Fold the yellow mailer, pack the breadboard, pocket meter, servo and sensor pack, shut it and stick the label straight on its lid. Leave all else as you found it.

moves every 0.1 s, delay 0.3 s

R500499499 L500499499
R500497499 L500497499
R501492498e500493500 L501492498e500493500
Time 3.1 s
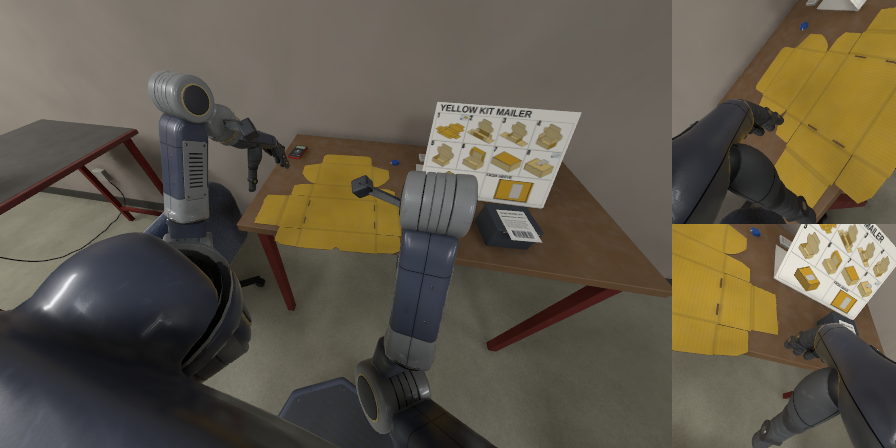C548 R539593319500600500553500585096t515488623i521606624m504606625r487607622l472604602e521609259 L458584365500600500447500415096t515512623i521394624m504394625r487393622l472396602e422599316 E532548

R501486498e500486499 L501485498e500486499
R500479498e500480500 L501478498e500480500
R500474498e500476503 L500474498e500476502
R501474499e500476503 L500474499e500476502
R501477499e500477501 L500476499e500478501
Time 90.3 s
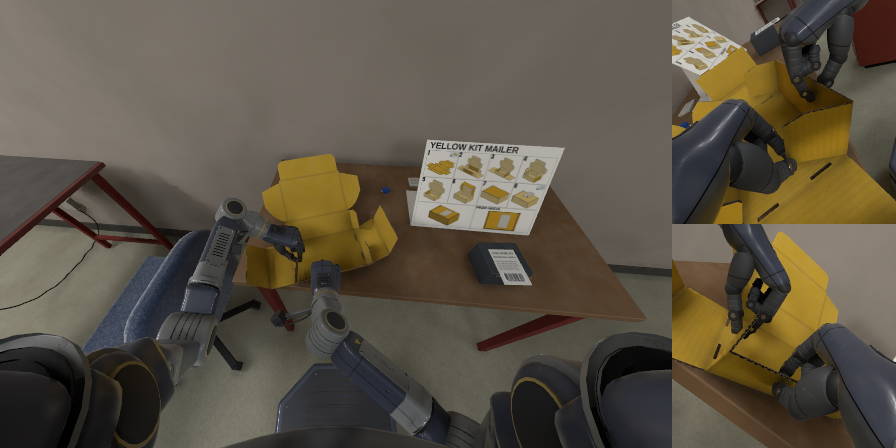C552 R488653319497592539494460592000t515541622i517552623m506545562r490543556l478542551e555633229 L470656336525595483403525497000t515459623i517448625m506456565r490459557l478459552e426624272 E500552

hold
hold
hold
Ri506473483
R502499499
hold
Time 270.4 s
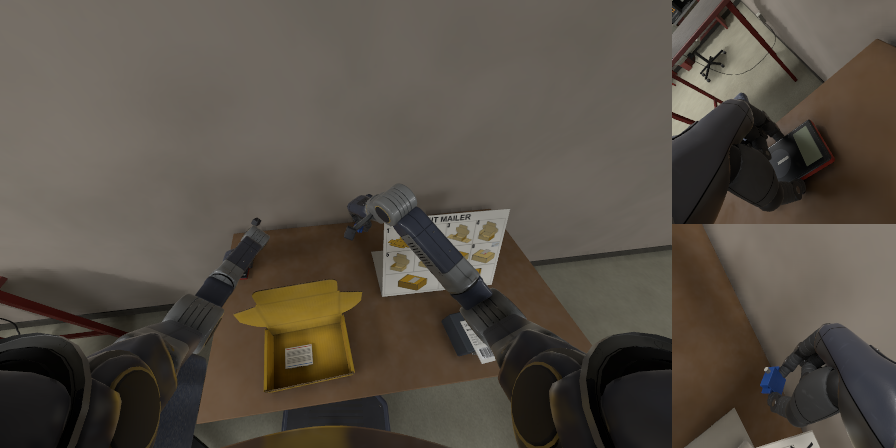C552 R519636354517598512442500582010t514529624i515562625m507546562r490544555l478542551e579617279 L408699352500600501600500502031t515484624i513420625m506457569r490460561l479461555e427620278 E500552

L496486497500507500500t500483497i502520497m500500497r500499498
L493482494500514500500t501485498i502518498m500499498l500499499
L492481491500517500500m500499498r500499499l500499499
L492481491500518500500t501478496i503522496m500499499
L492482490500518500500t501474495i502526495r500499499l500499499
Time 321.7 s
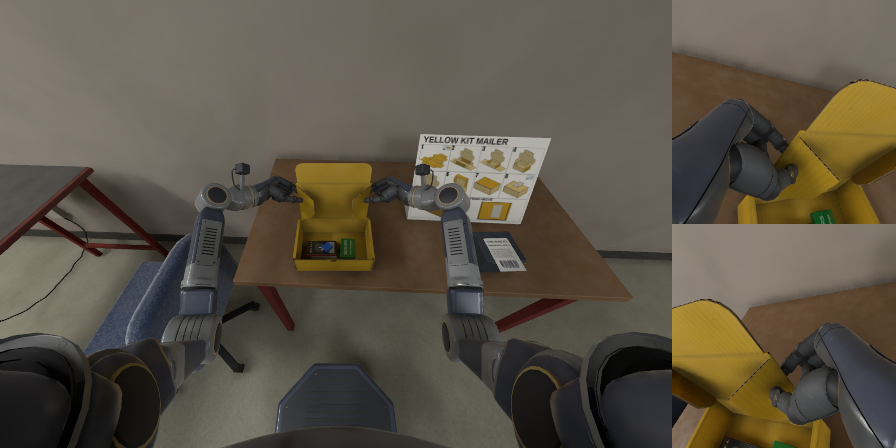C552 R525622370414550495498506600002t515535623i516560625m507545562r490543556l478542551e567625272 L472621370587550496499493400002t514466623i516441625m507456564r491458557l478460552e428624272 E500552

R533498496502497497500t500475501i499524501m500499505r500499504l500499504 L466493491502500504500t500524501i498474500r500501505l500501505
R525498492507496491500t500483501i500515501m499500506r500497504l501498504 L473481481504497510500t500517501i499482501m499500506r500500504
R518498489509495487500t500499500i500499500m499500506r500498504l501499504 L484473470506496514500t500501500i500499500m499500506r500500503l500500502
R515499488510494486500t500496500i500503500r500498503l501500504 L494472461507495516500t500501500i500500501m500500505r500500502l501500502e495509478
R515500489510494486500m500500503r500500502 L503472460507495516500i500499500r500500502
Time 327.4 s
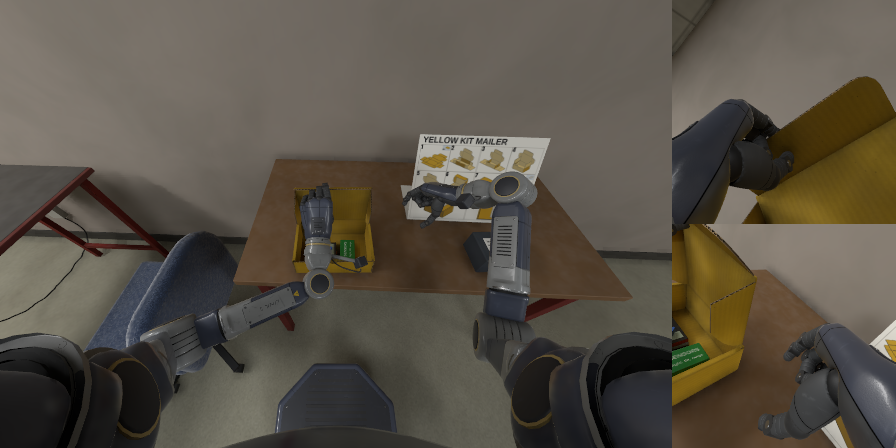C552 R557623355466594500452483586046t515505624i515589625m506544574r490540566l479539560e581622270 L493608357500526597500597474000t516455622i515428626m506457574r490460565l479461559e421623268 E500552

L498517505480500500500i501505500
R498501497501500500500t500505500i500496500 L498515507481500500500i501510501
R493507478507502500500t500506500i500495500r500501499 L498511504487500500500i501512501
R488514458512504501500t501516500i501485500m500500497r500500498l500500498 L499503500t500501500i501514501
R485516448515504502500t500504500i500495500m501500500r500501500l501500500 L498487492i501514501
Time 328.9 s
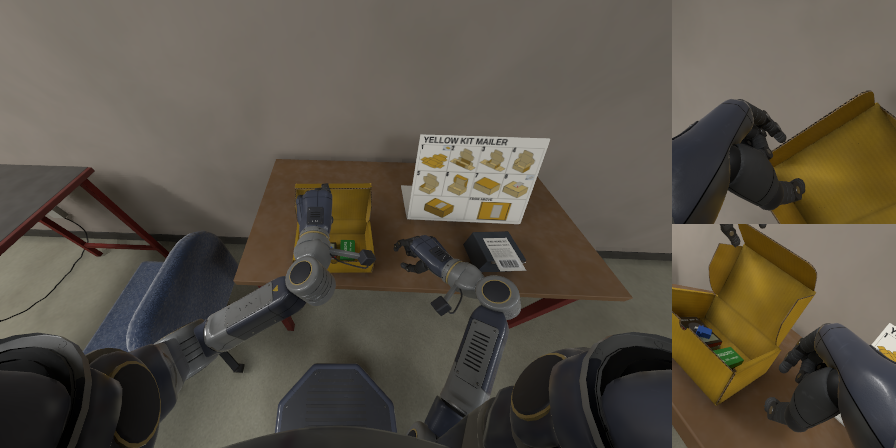C552 R544634326465586537462451578019t515522624i516570625m506543574r490540566l479539559e540631226 L493603346500565576500576435031t515483625i515419625m506456574r490460566l478461560e426626267 E500552

R485507491506502500500t500505500i500495500e494491471 L501495504493499500500t500505500i500497500
R466515481512503501500t500507500i500494500e478477444 L504490511486499500500t500503500i500498500
R457518477516504502500t500504500i500494500e481467434 L506486513483500500500t500506500i500494500
R454519478516505501500t500506500i500494500e490465442 L505485513482501500500t500502500i500498500
R457519480515505501500t500509500i500494500e495469457 L506486514481501500500t500509500i500491500
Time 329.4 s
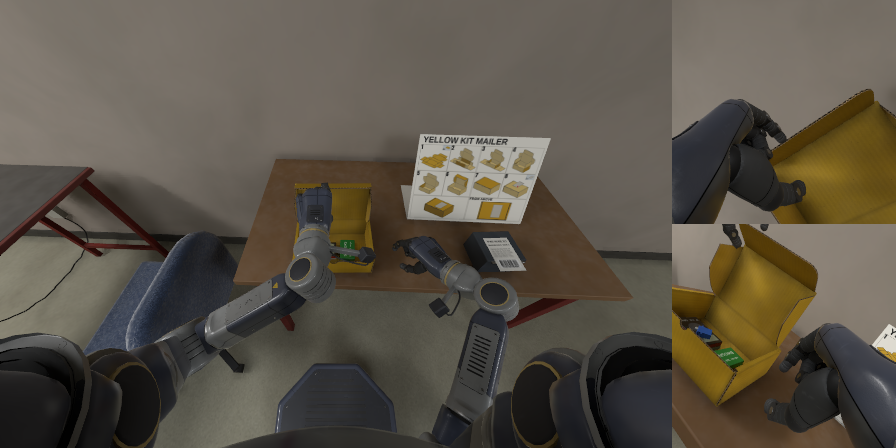C552 R542636324465585540463448577020t515522624i515570626m506543575r490540567l479539560e541630219 L493603347499569573501573431033t515486625i515420625m506456574r490460566l478461560e427625270 E500552

R461518482514505501500t500504500i500494500e498477471 L506487514481500499500t500502500i500499500
R474513488509503500500t500504500i500495500e500487484 L506487514482500499500t500509500i500492500
R490506495504501500500i500496499r500500499e500496495 L506487514482500500500t500502500i500498500
Rt501510497i502489496m500500498r500500498l500500498e501500500 L506487514481500500500t500510500i500490500
Rt500501500i500499500m500500499r500500499l499500500 L506487514482500500500t500508500i500491500
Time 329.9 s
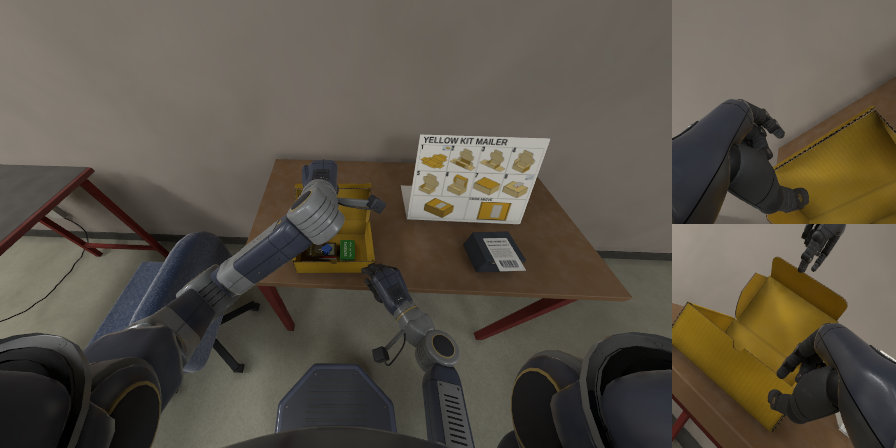C552 R519645315468569565471428563005t515532624i515561626m506543575r490540567l479539560e535614192 L496597354500589545501545411044t515494625i515413625m506456574r490460566l478461560e436612293 E500552

R500499499t500505499i501496499m500500499l500500499 L505490509487500500500
Rt501509497i502491497m500500497r500500497l500500498
Rt499498501i499504501m500500501r500500501l501500501
hold
Rr500500502
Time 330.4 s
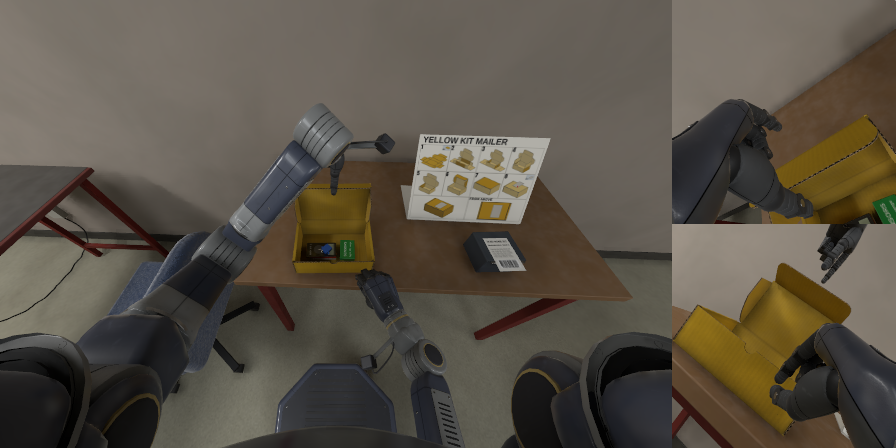C552 R516647313468567567471426560000t515537624i516554625m506543573r490540565l478539559e535613191 L499591360499599515501515401062t515505625i515400625m506456574r490460566l478461560e445597305 E500552

Lt500501500i501500500m500500502
Lt500502499i503498499m499499515r500501505l501500502
Lt500504499i504495499m498481538r499495532l502502517
Lt500506499i505494499m498457546r496465553l498485542
Lm499448531r497439545l493451543
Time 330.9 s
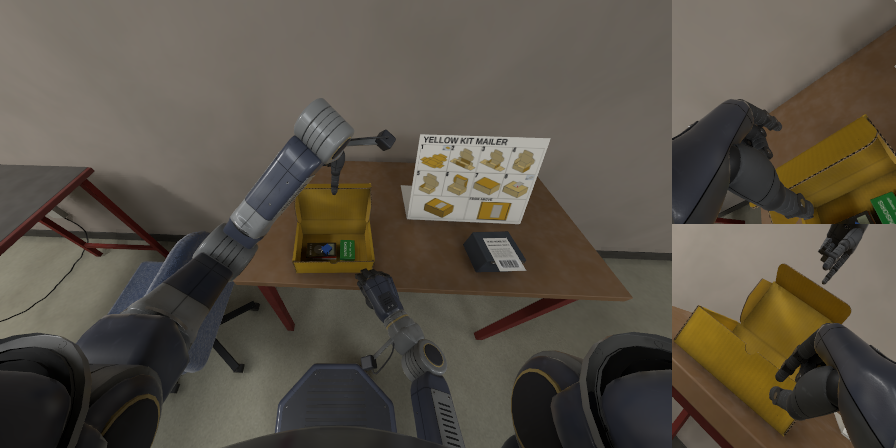C552 R516647313468567567471426560000t515536624i516558625m506543574r490540566l479539560e535613191 L499591360500599514501514401062t515506625i515400626m506457575r490460566l478461560e446596306 E500552

Lm500462511r498445520l492439522
Lm500478500r501472502l495456501
Lm500489499r501487498l499479494
Ll500492496
Lr500495499l501496498
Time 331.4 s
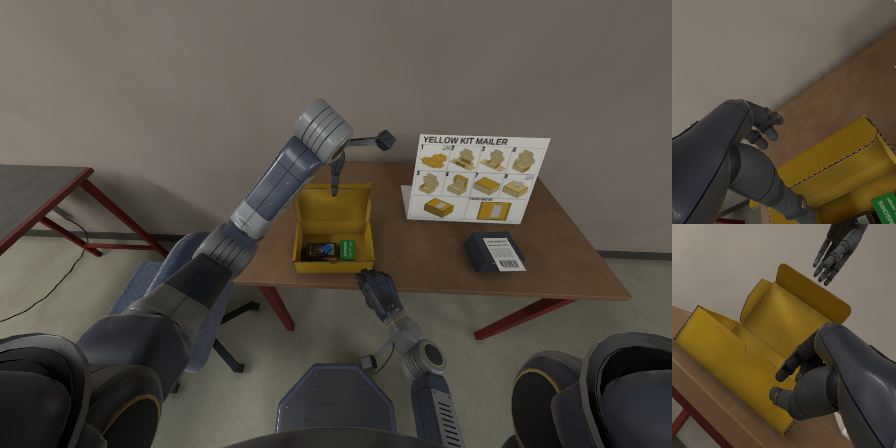C552 R516647313468567567471426560000t515535624i516558625m506543574r490540566l479539560e535613191 L499591360500599514501514401096t515512623i521394624m504405626r487407623l473418609e446596306 E500552

Lm500499500
hold
hold
hold
R485508508 L500504503493500499500t500499501i500502501m500502500r500502500l499500500
R472516516 L500511506486501499500
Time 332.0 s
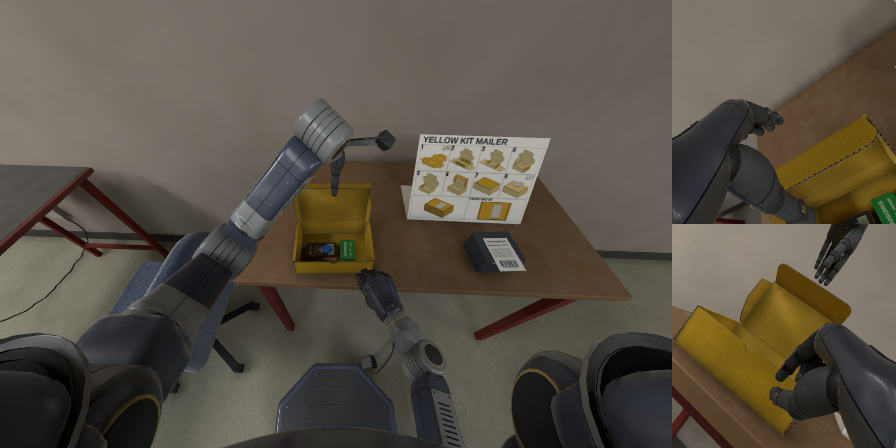C552 R516647313468567567471426560000t515535624i516558625m506543574r490540566l479539560e535613191 L499591360500599514501514401096t515512623i521394624m504394625r487393621l472397603e446596306 E500552

R473515518 L500526505489501500500
R481509515e504512514 L500538501496500500500l500499499
R489504511e507510511 L500541497
R494501508e505508509 L500534493500500500500
R498499504e503505505 L500519479498500500500
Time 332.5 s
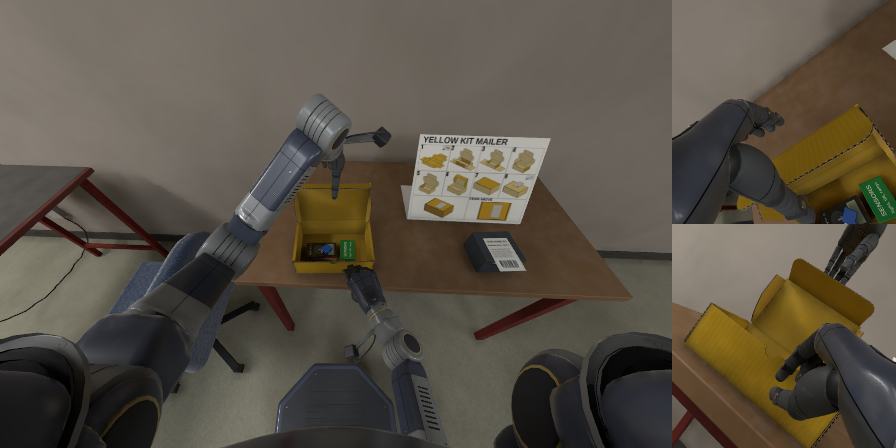C552 R507652320468567567471426560000t515535624i516558625m506543574r490540566l479539560e534617196 L499599362500600500500500400096t515511623i521396625m504396625r487395621l472398604e447596306 E500552

R499499501 L500506465495500500500
L500502461494500500500
L501506464493500500500
R500500499 L501511468493500500500e499508492
L500513472493500500500t500496501i500503501r500505500l500503502
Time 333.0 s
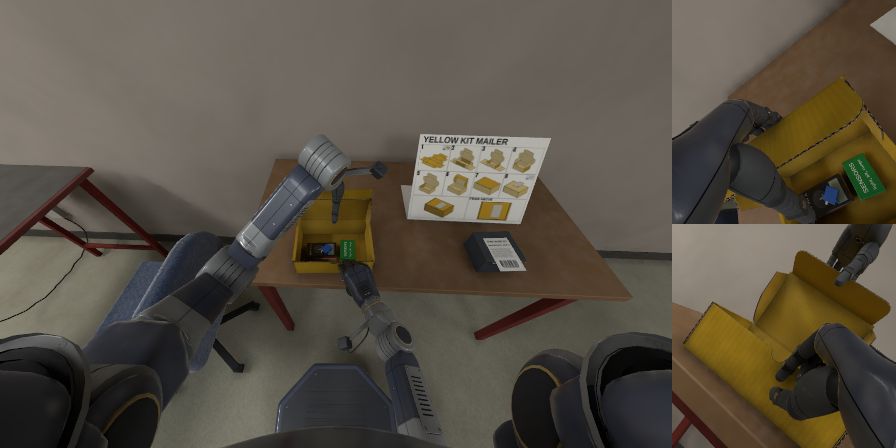C552 R504653323468567567471426560000t515535624i516558625m506543574r490540566l479539560e536620200 L499611351500600496500496400096t515511623i521395624m504396625r487395621l473400605e445606299 E500552

Ri500501500 L500513481494500500500t500495501
L500512491495500500500t500492501i500502501l500506503
L500511496496500500500t500488500r500499500l500508503
L500510498497500500500t500489500l500502501
L500507498t500500501i500502501m500502501r500501500l500494498
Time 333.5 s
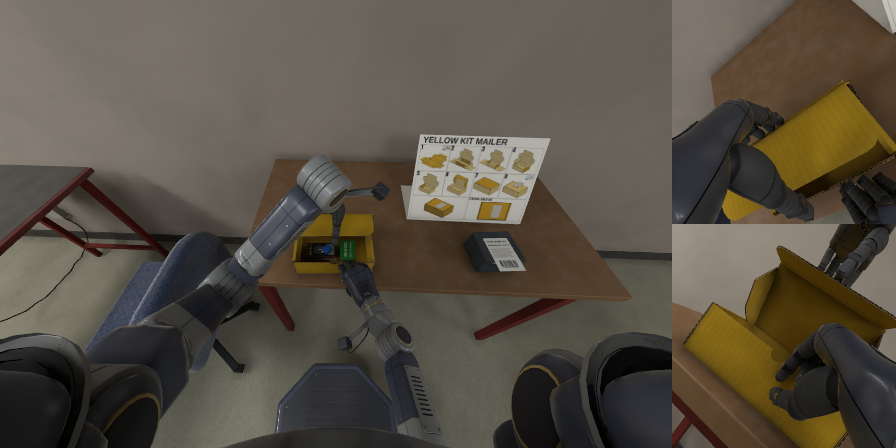C552 R504653323468567567471426560000t515535624i516558625m506543574r490540566l479539560e536620200 L499617338501599485500485401095t515506625i521396625m504395625r488399621l472403606e445612294 E500552

Lt501499501i500504501m500503501
L500500500499500500500t501497500i500506501m500506500l500498499
Lr500502501
Lt500497500
R503499496t500496500i499506501 L500500498t500497500i500504501m500503500r500501500l499500500
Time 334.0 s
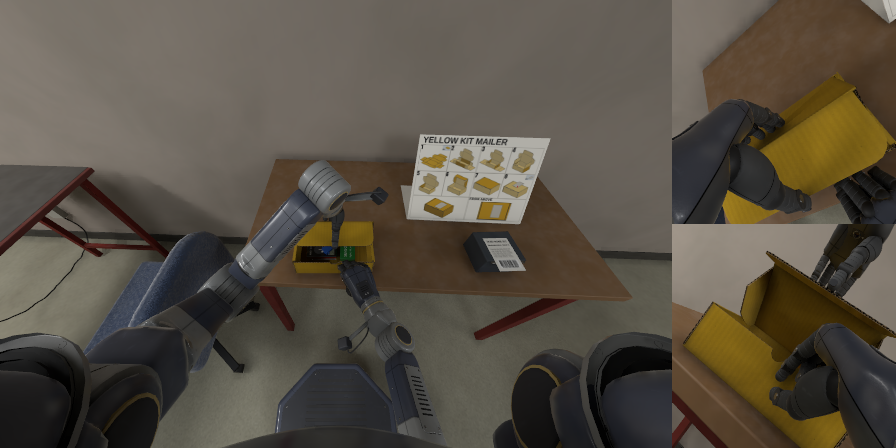C552 R504653323468567567471426560000t515535624i516558625m506543574r490540566l479539560e536620200 L499620337501598482500482402086t515498626i521398625m504397626r488400621l473404606e444613292 E500552

R515499483500501500500i499507501 Lt500497500i500504501
R528498471i499506500
R537494475499497497500t500494500i499506500 Lt500497500i500504500m500503500r500501500l500499500
R541492487497491493500t501497500i500502500
R543490498495488490500t501492500i500507500 Lt500497500i500504500l501500500
